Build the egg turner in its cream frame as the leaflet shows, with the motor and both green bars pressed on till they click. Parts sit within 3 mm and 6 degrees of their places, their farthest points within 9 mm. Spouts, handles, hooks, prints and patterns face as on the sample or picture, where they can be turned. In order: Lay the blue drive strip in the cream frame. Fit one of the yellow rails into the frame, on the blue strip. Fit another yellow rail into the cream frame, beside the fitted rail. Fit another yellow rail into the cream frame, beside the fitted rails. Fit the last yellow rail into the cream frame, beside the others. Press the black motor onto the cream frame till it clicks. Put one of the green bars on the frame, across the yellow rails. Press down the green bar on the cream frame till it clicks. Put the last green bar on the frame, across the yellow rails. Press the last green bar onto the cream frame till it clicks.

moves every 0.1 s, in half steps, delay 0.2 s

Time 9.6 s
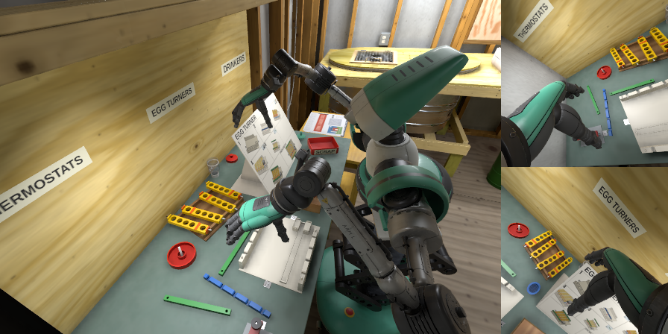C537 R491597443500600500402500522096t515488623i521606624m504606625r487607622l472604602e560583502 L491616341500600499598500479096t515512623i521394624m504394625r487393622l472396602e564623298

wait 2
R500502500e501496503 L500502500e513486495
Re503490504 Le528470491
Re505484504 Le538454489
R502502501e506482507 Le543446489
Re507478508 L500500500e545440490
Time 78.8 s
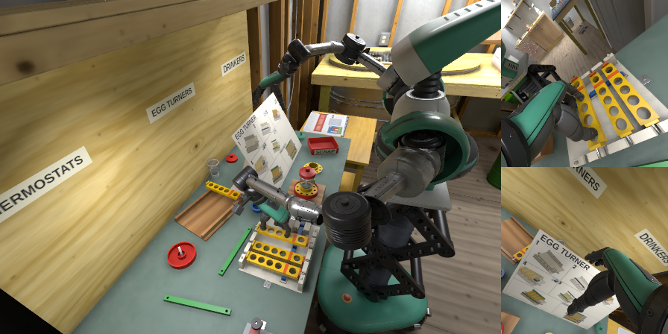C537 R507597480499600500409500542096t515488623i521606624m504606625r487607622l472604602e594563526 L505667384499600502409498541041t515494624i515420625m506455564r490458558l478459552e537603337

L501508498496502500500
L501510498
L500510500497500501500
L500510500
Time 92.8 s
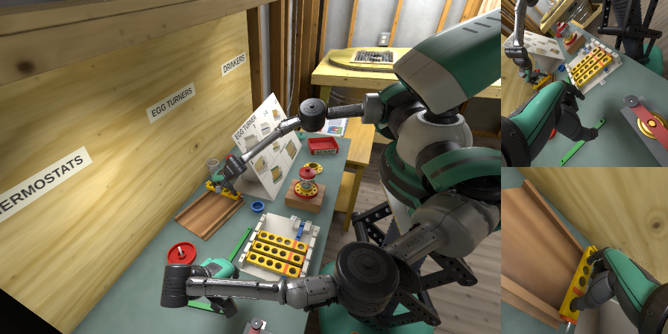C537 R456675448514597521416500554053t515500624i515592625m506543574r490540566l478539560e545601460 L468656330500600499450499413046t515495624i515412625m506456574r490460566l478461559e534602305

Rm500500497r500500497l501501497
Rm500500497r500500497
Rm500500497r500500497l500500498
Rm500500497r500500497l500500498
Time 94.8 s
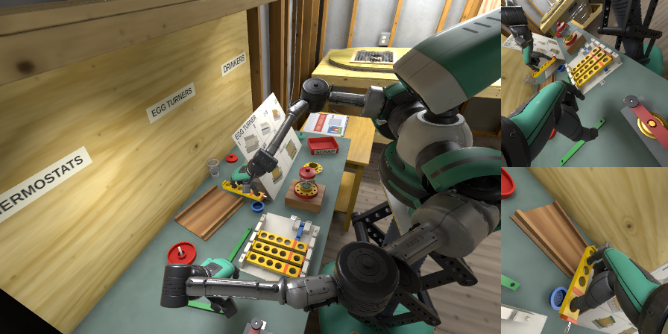C537 R481657424511597522413499549052t515501625i515592625m506544564r490541557l478541552e547586468 L468656330500600499450499413046t515495624i515412625m506456574r490460566l478461559e534602305

R582500420499496497500
R582502420501494498500
R581502423500494500500
R572512432498496499500
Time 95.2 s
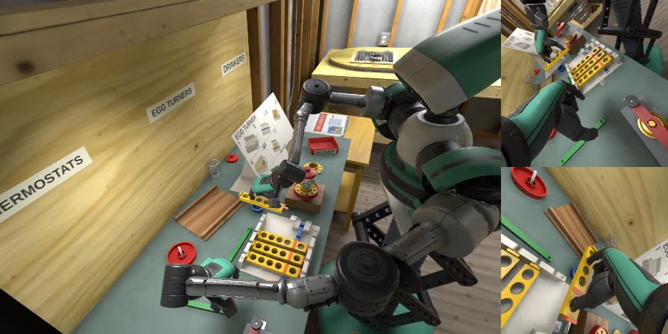C537 R498658408510597522411499546052t515501625i515592625m506544564r490541557l478541552e545585462 L468656330500600499450499413046t515495624i515412625m506456574r490460566l478461559e534602305

R559522446499496497500
R540532462
R524536478500498500500e497528479
R511532490e498530495
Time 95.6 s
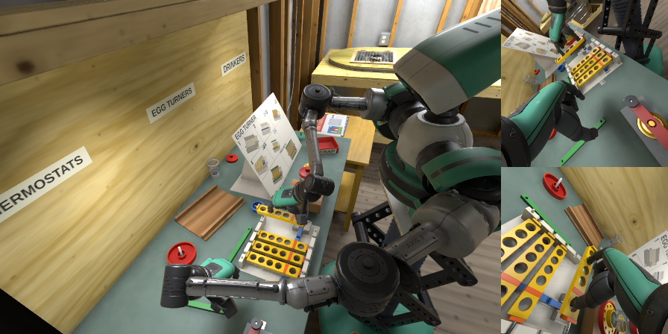C537 R513660394510597522410499543052t515501625i515592625m506544564r490541557l478541552e544587453 L468656330500600499450499413046t515495624i515412625m506456574r490460566l478461559e534602305

R504524497
R500512500
hold
hold
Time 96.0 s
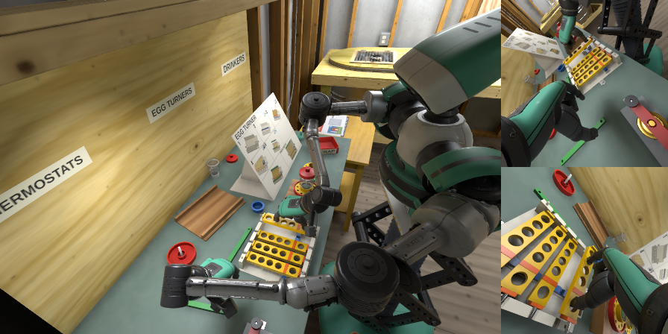C537 R517667390510597522409499542052t515501625i515592625m506544564r490541557l478541552e543592450 L468656330500600499450499413046t515495624i515412625m506456574r490460566l478461559e534602305

hold
hold
hold
hold
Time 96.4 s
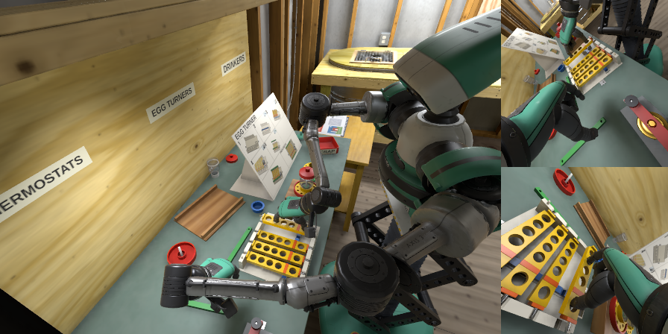C537 R516667390510597522409499542052t515501625i515592625m506544564r490541557l478541552e543592450 L468656330500600499450499413046t515495624i515412625m506456574r490460566l478461559e534602305

R500502500
R500504500
R501508498
R501510498e500518504
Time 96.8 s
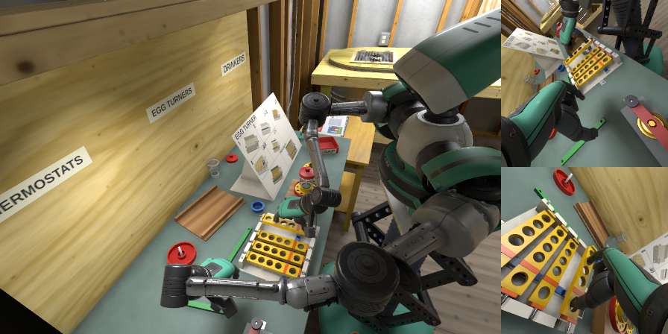C537 R516667391510597522409499542052t515501625i515592625m506544564r490541557l478541552e543592450 L468656330500600499450499413046t515495624i515412625m506456574r490460566l478461559e534602305

R501510498
R500510500498500499500
R500510500
R500512500e501518503
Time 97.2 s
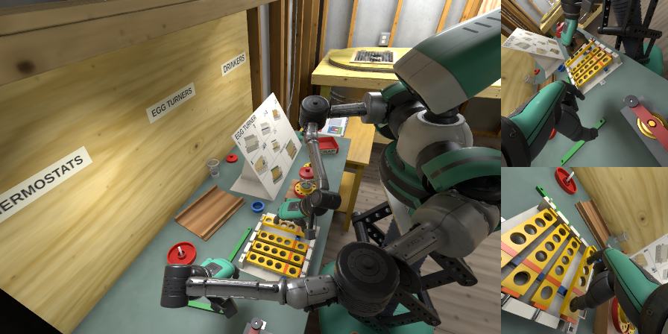C537 R516669390510597522409500542052t515501625i515592625m506544564r490541557l478541552e543595450 L468656330500600499450499413046t515495624i515412625m506456574r490460566l478461559e534602305

R500512500e500520500
R500512500e500514500
R502512501
R502510501
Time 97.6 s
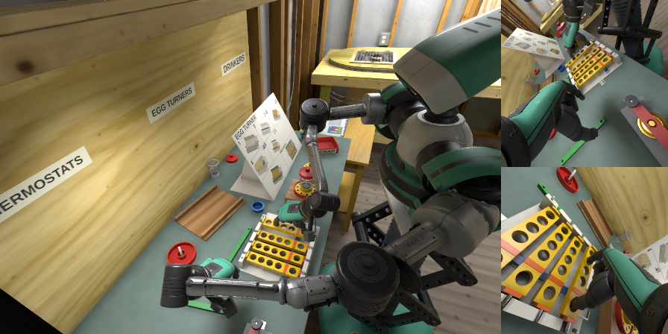C537 R516672390510597521409500542052t515501625i515592625m506544564r490541557l478541552e543598450 L468656330500600499450499413046t515495624i515412625m506456574r490460566l478461559e534602305

R502510501
R501510498e502516501
R501508498e502518501
R500506500
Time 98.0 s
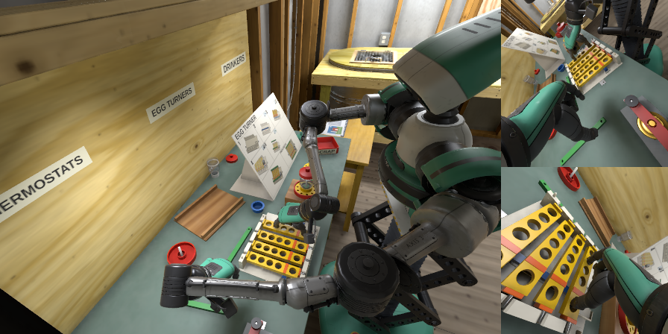C537 R516674390510597521409500542052t515501625i515592625m506544564r490541557l478541552e543599450 L468656330500600499450499413046t515495624i515412625m506456574r490460566l478461559e534602305

hold
hold
hold
hold
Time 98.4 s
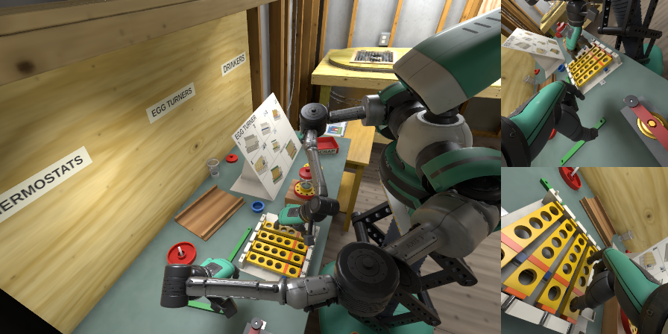C537 R516676390510597521409500542053t515501625i515592625m506544564r490541557l478541552e544602450 L468656330500600499450499413046t515495624i515412625m506456574r490460566l478461559e534602305

Rt499505500i500495500
Rt500501500i500499500
Rt500499500i500501500
Rt500498500i500502500
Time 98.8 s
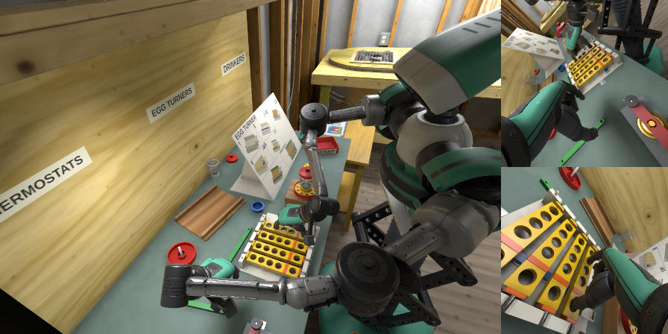C537 R516676390510597521409500542053t515500624i515592625m506544564r490541557l478541552e544602450 L468656330500600499450499413046t515495624i515412625m506456574r490460566l478461559e534602305

Rt500498500i500502500
Rt500498500i500502500
Rt500499500i500503500m500499503r500500502l500500502
Rm500499506r500500504
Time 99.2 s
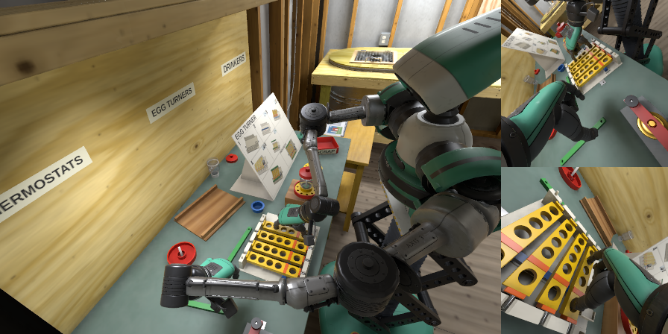C537 R516676390510597521409500542056t515498624i515594625m506544564r490541557l478541552e544602450 L468656330500600499450499413046t515495624i515412625m506456574r490460566l478461559e534602305

Rm500500506r500499503l501497503
Rm500500506r500500502l500499503
Rm500500504r500500502l500500503
Rr500500502l500501503
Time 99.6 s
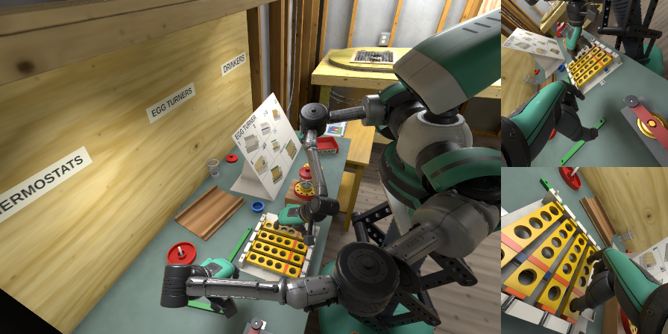C537 R516676390510597521409500542058t515497624i515597625m506543570r490541561l478541554e544602450 L468656330500600499450499413046t515495624i515412625m506456574r490460566l478461559e534602305

Rr500500502
Rm500500501r500500502
Rr500500502l501499501
Rr500500502
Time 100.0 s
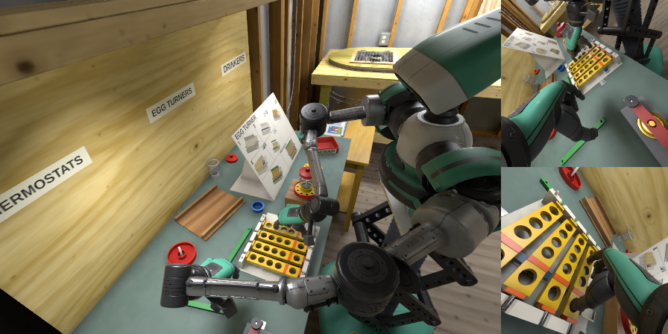C537 R516676390510597521409500542058t515497624i515597625m506543574r490541563l478540558e544602450 L468656330500600499450499413046t515495624i515412625m506456574r490460566l478461559e534602305

hold
Rr500499501l500499501
hold
hold
